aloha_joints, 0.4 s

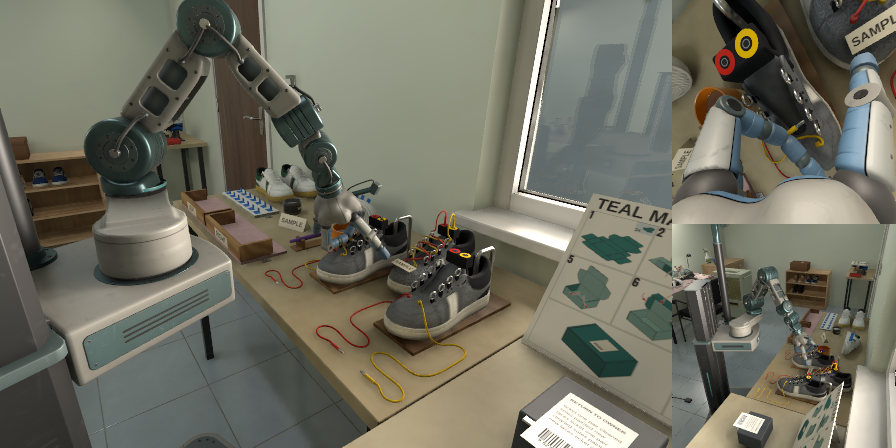R joints -63 111 32 115 -16 14 145, 495 -111 82, 41 -4 -91, -91 11 -41, 0, tips 0 -8 128, 109 0 150, 0 8 128, -108 0 150. Torso joints 586. Base. Camera -229 -583 456, 77 54 -35, 58 -82 0
[-1.098, 1.934, 0.565, 2.003, -0.287, 0.246, 2.539, 0.00, 0.000, -0.008, 0.128, 0.109, 0.000, 0.150, 0.000, 0.008, 0.128, -0.108, 0.000, 0.150, 0.586, 0.000, 0.000, 0.000]

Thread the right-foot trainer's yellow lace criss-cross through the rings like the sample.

[-1.094, 1.928, 0.576, 1.997, -0.283, 0.238, 2.530, 0.00, 0.000, -0.002, 0.123, 0.100, 0.000, 0.155, 0.000, -0.001, 0.120, -0.100, 0.000, 0.154, 0.586, 0.000, 0.000, 0.000]
